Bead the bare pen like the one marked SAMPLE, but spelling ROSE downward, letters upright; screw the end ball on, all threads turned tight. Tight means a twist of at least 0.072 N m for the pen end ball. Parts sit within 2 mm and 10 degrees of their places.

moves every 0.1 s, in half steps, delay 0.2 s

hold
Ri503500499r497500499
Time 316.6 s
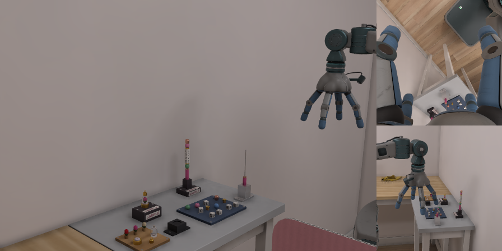C512 R617569599500600500443500418160t500407658i593500658m500593658r407500658e671513553

Ri511500495r489500495
Ri518500490r482500490
Ri521500487r479500487
hold
Ri512500491r488500491
Ri509500493r491500493
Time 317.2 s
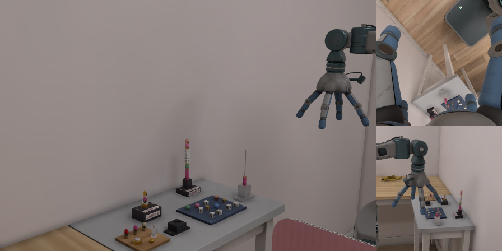C512 R617569599500600500443500418160t500407658i613500647m500593658r387500647e671513553

Ri507500494r493500494
Rt500501500m500499500
R487500494500504500500t500512500i501500499m500488500r499500499
R469502486500510500500e483504500
R446504476500516500500t500511499m500489499e470504505
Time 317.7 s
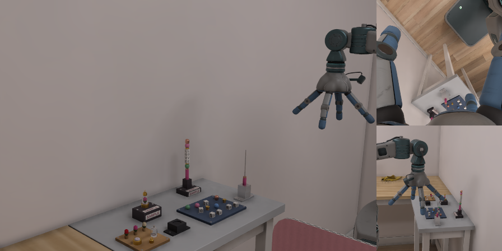C512 R617569599500600500443500418160t500408658i624500638m500592658r376500638e671513553

R424504465500522500500t500511499m500490499e459504512
R412504461500528500500t500512500m500489500e450502515
R404506458500530500500t500513500m500488500e442500516
R401508455500530500500t500513500m500488500
R402506457500530500500t500512500m500488500
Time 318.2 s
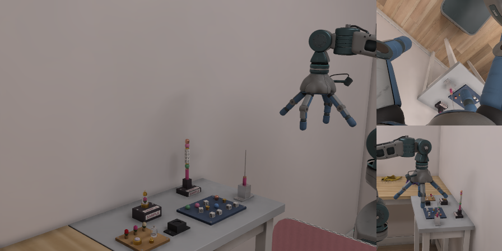C512 R602569592500600500430500429128t500427657i624500638m500575657r376500638e663514555

R402506457500528500500t500512500m500488500e425494506
R401506455500530500500t500512500m500488500e419496495
R401506455501530502500t500512500m500488500e418496493
R403506456501530502500t500512500m500488500
R403504456501530502500t500512500m500488500
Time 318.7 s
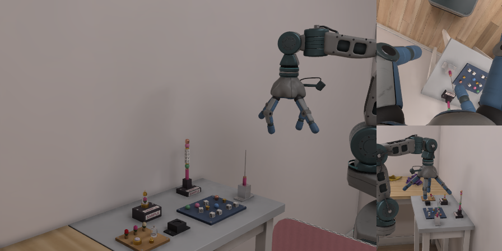C512 R573571579501600500411501453087t500449657i624500638m500555658r376500638e643512558

R402506457501530502500t500512500m500488500
R402506457501530502500t500512500m500487500
R402506457500530500500t500512500m500487500
R402508457498530501500t500512500m500487500
R402508457499530503500m500487500
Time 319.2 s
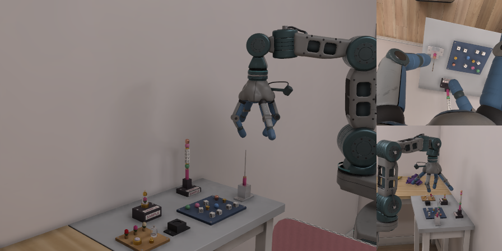C512 R547573567501600500402501480049t500469658i624500638m500537658r376500638e620512556

R402508459501530502500t500505500m500489500
R402508457501530502500t500503500m500494500
R406510457501528502500t500503499m500496498
R414508461501526502500t500507497i496500503m500491495r504500503e417534485
R430508469501522502500t500501500i500500499m500499500r500500499e433536494
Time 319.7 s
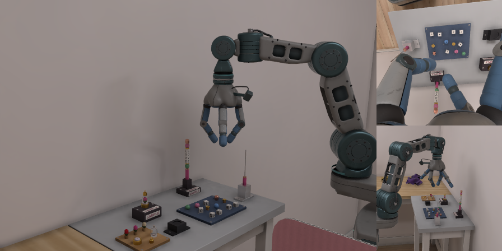C512 R521575556501600500400501508022t500480658i624500638m500521658r376500638e594516550

R449510479501516502500t500498501i501500499r499500499e452528493
R469506486501510502500
hold
hold
hold
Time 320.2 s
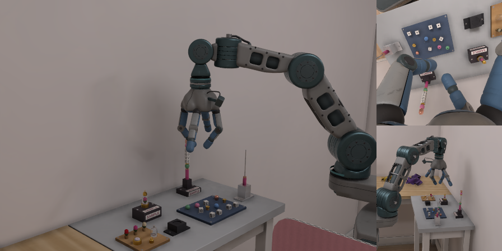C512 R506577549501600500403501523019t500481657i624500638m500519657r376500638e577524547

R500504500
R496520500500506500500
R491540499500514500500e498496490
R487564499500520500500e492496486
R483582496500526500500
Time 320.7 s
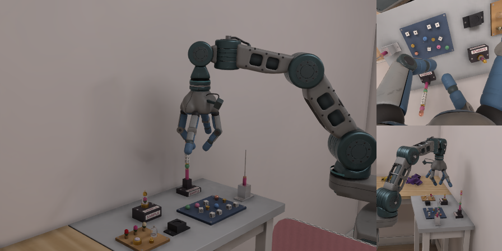C512 R506580549500600500404500526020t500481657i624500638m500519657r376500638e577524547

R480594499501530502500
R478598500501532502500
R481592497501530502500
R483584496500526500500
R489564498500520500500
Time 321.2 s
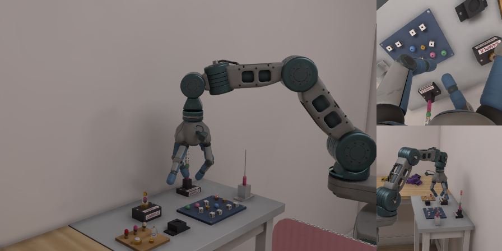C512 R501603548500600500413500550020t500480657i624500638m500519657r376500638e573526545

R493546498501514502500
R496524500
hold
R500500500498500501500
hold
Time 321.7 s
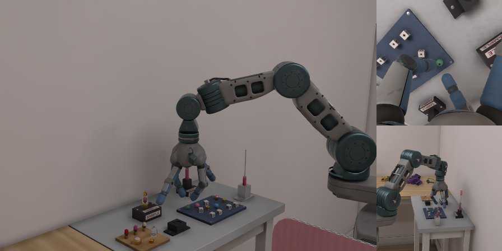C512 R498616548500600501421500561020t500480657i624500638m500519657r376500638e568530544

hold
R501514502
R501528502
R500532500
R500528500
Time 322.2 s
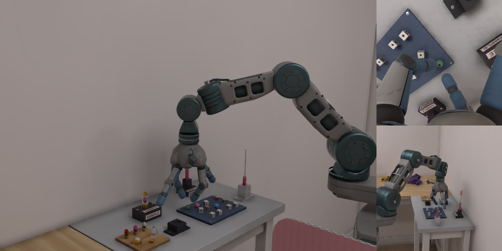C512 R499618548500600500421500561020t500480657i624500638m500519657r376500638e567530545

R500520500
R500514500
R500510500
hold
hold
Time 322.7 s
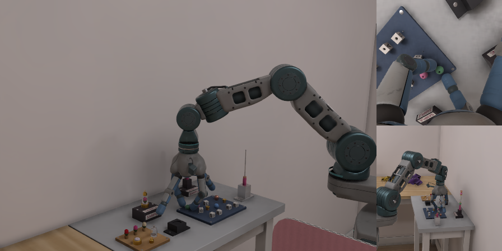C512 R498624548500600500421500561020t500480657i624500638m500519657r376500638e566532545

Rt500505500m500495500
R502502499
Rt500505500m500495500
R500502500t500505500m500495500
Rt500502499i499500501m500497498r501500501
Ri496500504r504500504
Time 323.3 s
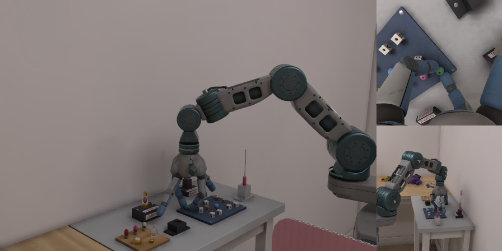C512 R499624548500600500421500561012t500485658i624500638m500516658r376500638e566532545

Ri495500504r505500504
Ri495500505r505500505
hold
Ri497500502r503500502
Ri500500499r500500499
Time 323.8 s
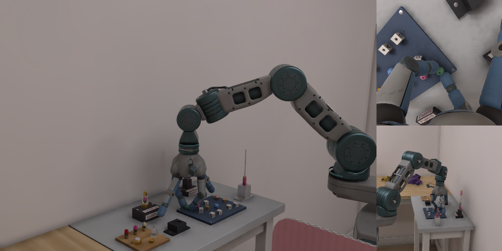C512 R499624548500600500421500561011t500486657i619500642m500516657r381500642e566532545

Ri500500499r500500499
Ri499500501r501500501
R500500500
R500488500
R501472502
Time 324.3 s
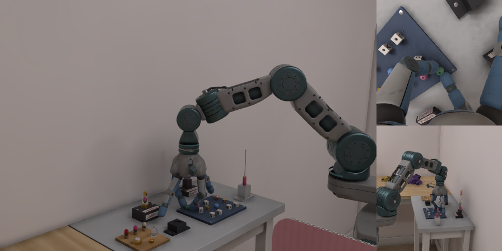C512 R499624548500600500421500561011t500486657i618500643m500516657r382500643e566532545

R506448504
R514428508
R526414516
R537410524
R549412532501508497500
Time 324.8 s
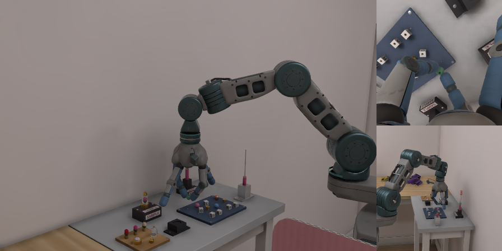C512 R500614549500600500421500561011t500485657i616500645m500515657r384500645e569529545

R557418536501516497500
R565424539500522500500
R571430543500528500500
R575436548499530498500
R577444549499530498500
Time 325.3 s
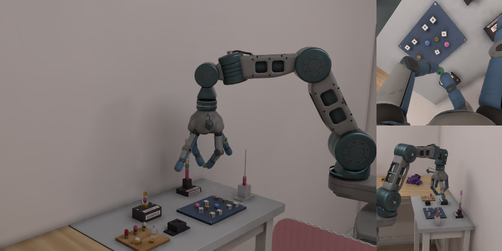C512 R511594556500600500426500567011t500485657i616500645m500515657r384500645e585519548

R580452550499530498500
R582458551499532498500e569488518
R577470549499528498500
R571484543499524498500
R550504530499518498500
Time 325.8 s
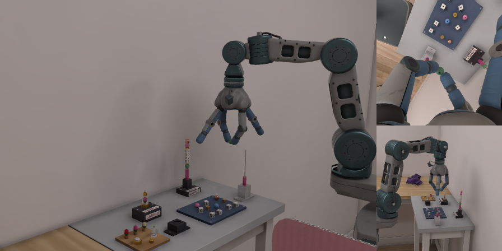C512 R533577570499600500449500586011t500485657i616500645m500515657r384500645e604513552

R529516519501512497500
R513514510
R503506503500502500500
hold
R500500500
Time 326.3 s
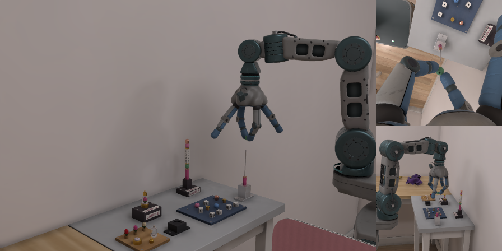C512 R545578577500600500462500592011t500485657i616500645m500515657r384500645e613512554

R499502498
R497514499
R494526500
R494530502
R498524501
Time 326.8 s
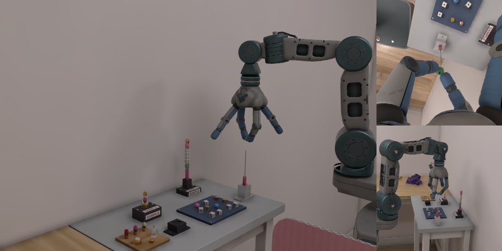C512 R545579577500600500462500593011t500485657i616500645m500515657r384500645e613512554

R500518500
R500514500
R500512500
R500512500
R500514500
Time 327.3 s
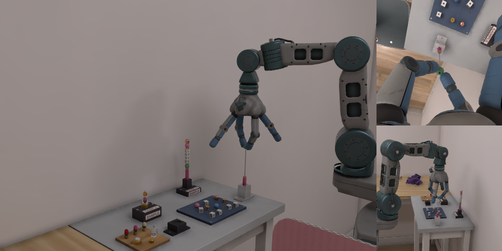C512 R544585577500600500462500593011t500485657i616500645m500515657r384500645e612512554

R500518500
R502526499
R500536500
R500550500
R501560502
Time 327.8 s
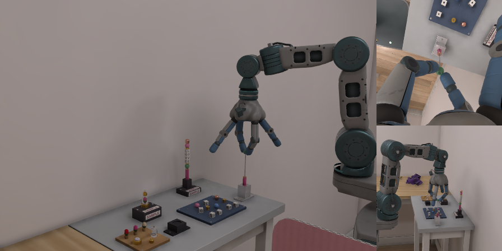C512 R544590577500600500462500593011t500485657i616500645m500515657r384500645e612512554

R501560502
R500552500
R500538500
R500524500m500498500
R502512499t500501500m500499500
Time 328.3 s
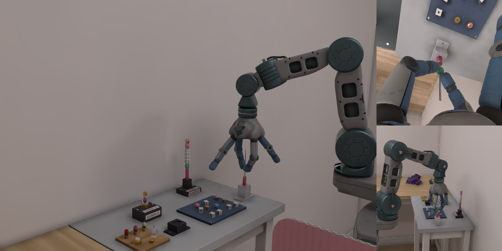C512 R544604577500600500462500593011t500485657i616500645m500515657r384500645e608513556

Rt500499500m500501500
Rt500497500m500503499
hold
Rt500497500i501500499m500501500r499500499
Ri504500497r496500497
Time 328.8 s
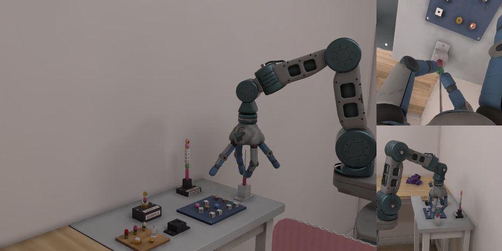C512 R544608577500600500462500593014t500484657i616500645m500517657r384500645e607513556

Ri506500495m500500501r494500495
Ri506500495m500501500r494500495
hold
hold
R500478500i501500499r499500499
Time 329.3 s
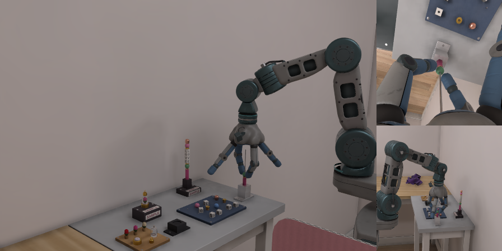C512 R544608577500600500462500593018t500481657i621500641m500518657r379500641e607513556

R500454500500502500500i501500499r499500499
R500430500500506500500
R500418500500510500500
R500420500500510500500
R497436499499510498500
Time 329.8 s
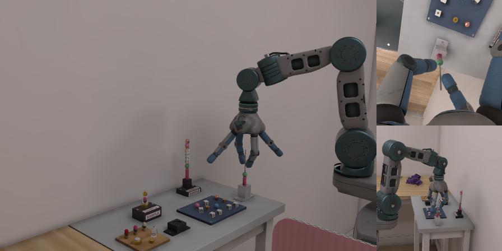C512 R544597577500600500465500594019t500481657i623500639m500519657r377500639e610513555

R488468492499508498500
R477500481500506500500
R468532472500508500500
R458556465500510500500
R452576461500512500500
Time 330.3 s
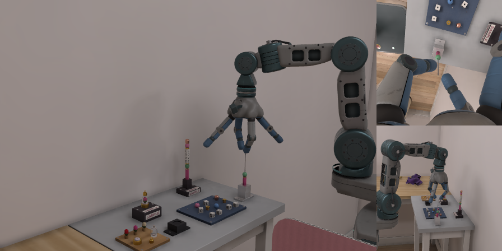C512 R541587575500600500473500596019t500481657i624500639m500519657r376500639e610512553

R454584458500514500500
R458586463500514500500
R464580469501512502500
R475564480501508502500
R487546490501506502500
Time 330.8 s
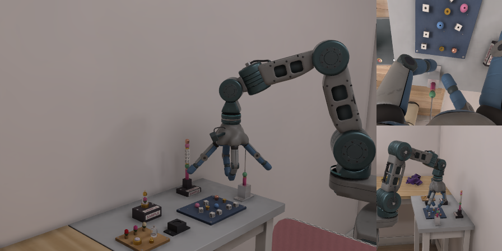C512 R530608565501600500484500599019t500481657i624500639m500519657r376500639e596515551

R495526498
hold
hold
hold
R500514500
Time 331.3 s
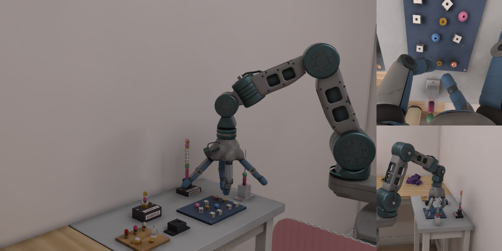C512 R527616563500600500488500599019t500481657i624500639m500519657r376500639e589517550

R499528498
R499532498
R500528500
R502520499
R500514500
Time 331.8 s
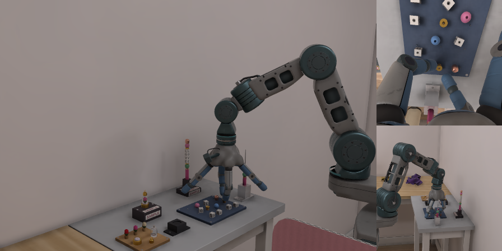C512 R527621562500600500488500599019t500481657i624500639m500519657r376500639e587518550

R500508500
R500506500
hold
hold
Rt500504500m500496500
hold
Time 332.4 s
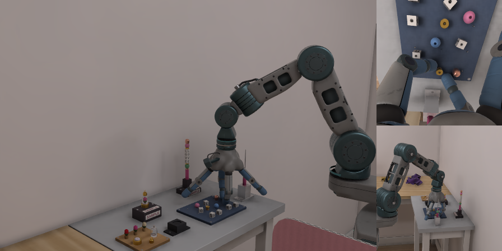C512 R527624562500600500487500599018t500482657i624500639m500519657r376500639e586519551

Rt500504500m500496500
Rt500504500m500496500
Rt500504500m500496500
Rt500500499m500499500
Rt500500499i499500501m500498498r501500501
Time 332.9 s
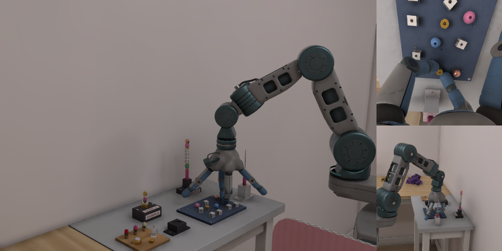C512 R527624562500600500487500599010t500486657i624500639m500515657r376500639e586519551

Ri498500502r502500502
Rt500502499m500498499
Rt500502500i498500502r502500502
hold
hold
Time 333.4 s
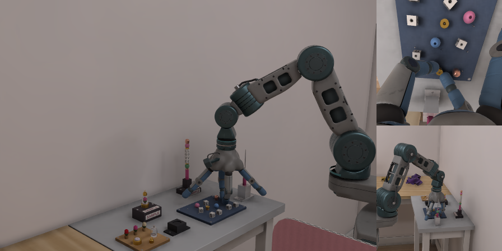C512 R527624562500600500487500599009t500486657i622500640m500515657r378500640e586519551

hold
R501488502
R503470503e519494505
R513444510500498500500
R523426519500496500500
R529412525500494500500
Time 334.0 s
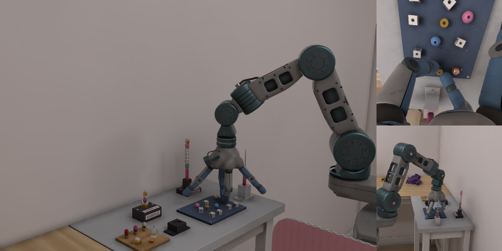C512 R527621562500600500488500599009t500487657i621500641m500515657r379500641e588518551

R535404529499494498500
R538402532499494498500
R541402533500494500500
R541408533500494500500
R538418532499496498500
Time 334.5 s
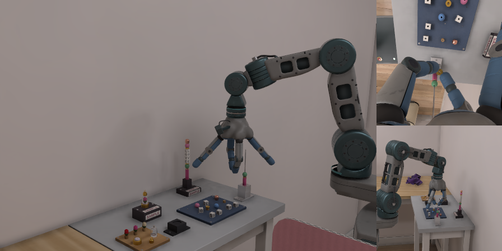C512 R535598569500600500483500598009t500487657i621500641m500515657r379500641e603514552

R532442526
R523466521499498498500
R513484512
hold
hold
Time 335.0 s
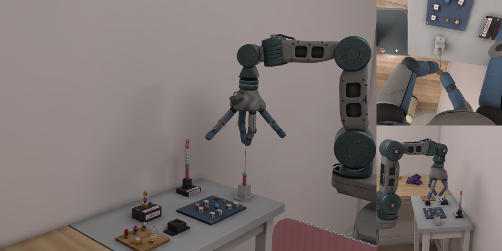C512 R544580576499600500479500598009t500487657i621500641m500515657r379500641e612512552

hold
R497514503
R495528504
R497532503
R498524501
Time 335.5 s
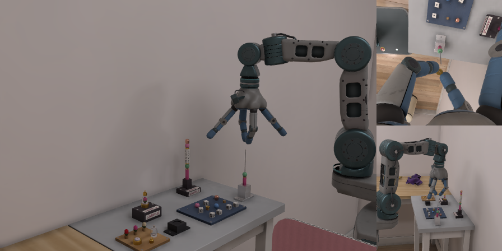C512 R544581577500600500479500598009t500487657i621500641m500515657r379500641e612512553

R500518500
R500514500
R501512502
R500512500
R500514500
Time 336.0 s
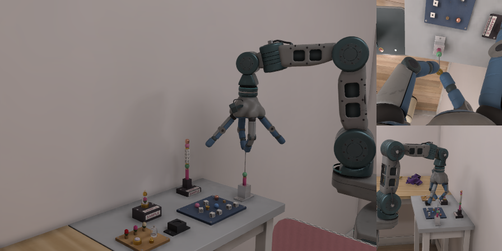C512 R544587577500600500479500598009t500487657i621500641m500515657r379500641e611512553

R500518500
R502532499
R502544499
R500556500
R500560500
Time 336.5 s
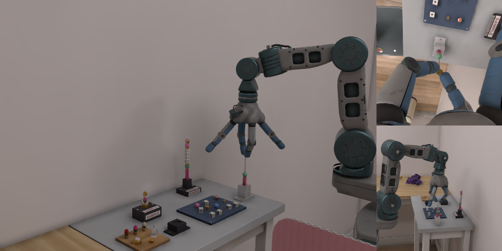C512 R544592578500600500479500598009t500487657i621500641m500515657r379500641e610512554

R500550500
R500532500
R500516500t500501500m500499500
Rt500499500m500501500
Rt500497500m500504500
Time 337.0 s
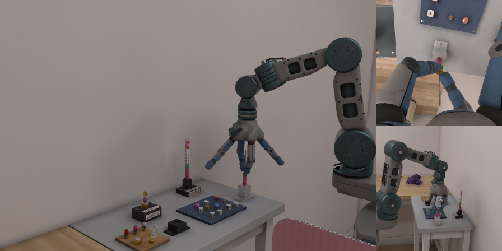C512 R544605577500600500479500598009t500487657i621500641m500515657r379500641e607513555

Rt500495500m500505500
Rm500503500
Rt500497500i502500498r498500498
hold
Ri503500498r497500498
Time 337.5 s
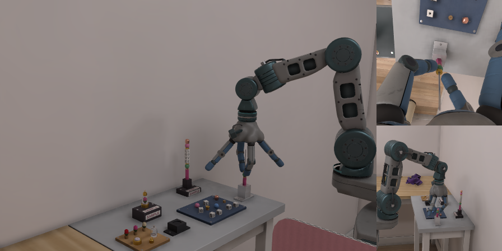C512 R544606577500600500479500598018t500482658i621500641m500519657r379500641e607513555

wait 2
R500478500500498500500i501500499r499500499
R500452500500494500500
R500426500500486500500
R500412500500480500500
R499416498500478500500
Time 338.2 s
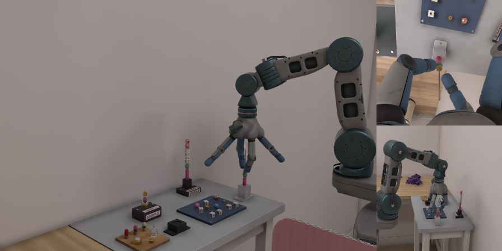C512 R544601577500600500477500597019t500481658i624500638m500519657r376500638e608513554

R497432493500480500500
R492466480499484498500e500500500
R486502465499486498500e493500498
R480540454500482500500
R476566445500478500500
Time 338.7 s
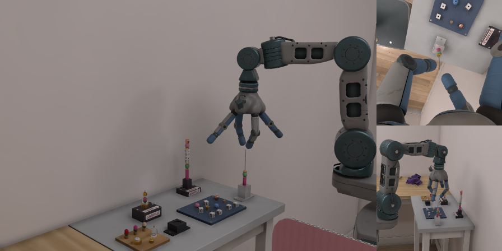C512 R543583575500600500460500592019t500481658i624500638m500519657r376500638e612512553

R476584443500480500500
R478590444500486500500
R481590452
R484584459
R489568472
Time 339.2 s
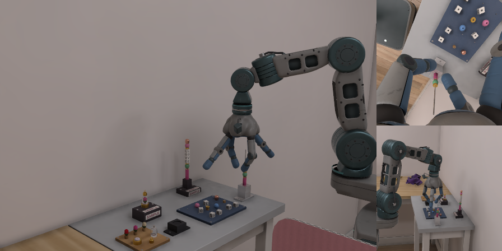C512 R538600562500600500446500584019t500481658i624500638m500519657r376500638e605513551

R493550483
R497526493
hold
hold
hold
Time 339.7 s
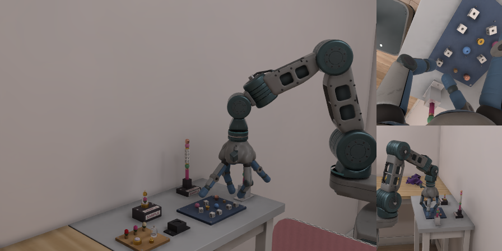C512 R535616555500600500446500584019t500481658i624500638m500519657r376500638e597515549

R501514502500492500500
R501526502500486500500
R501532502
R500528500
R502522499
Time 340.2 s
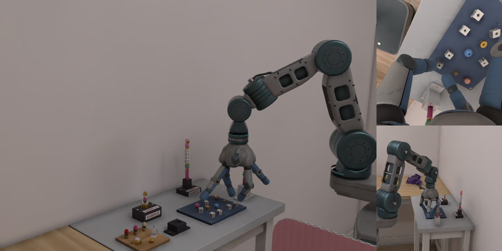C512 R535619555500600500442500581019t500481658i624500638m500519657r376500638e596515549

R500514500
R500508500
R500504500
R500502500
Rt500505500m500495500
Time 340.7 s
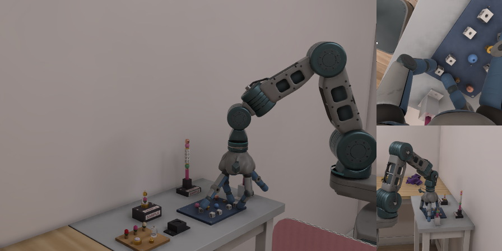C512 R535624555500600500441500580019t500481658i624500638m500519657r376500638e593516550

hold
Rt500505500m500495500
R501502502t500505500m500495500
Rt500501500m500499500
Rt500503498i498500501m500495497r502500501
Ri496500503r504500503
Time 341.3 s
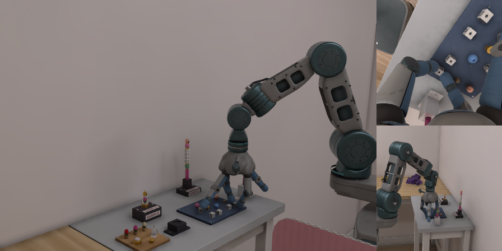C512 R535624555500600500441500580010t500486658i624500638m500515658r376500638e593516550

Rt500504498i494500505m500494497r506500505
Ri495500504r505500504
Ri495500504r505500504
Ri495500504r505500504
hold
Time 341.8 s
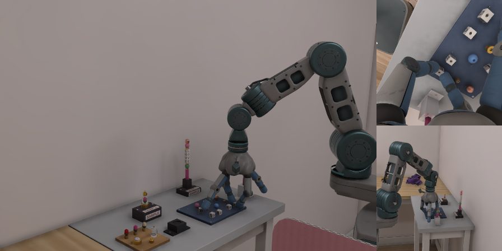C512 R535624555500600500441500580008t500486657i618500643m500514657r382500643e593516550

Ri496500503r504500503
R500498500
R501486502500498500500
R501468504
R507446517500496500500
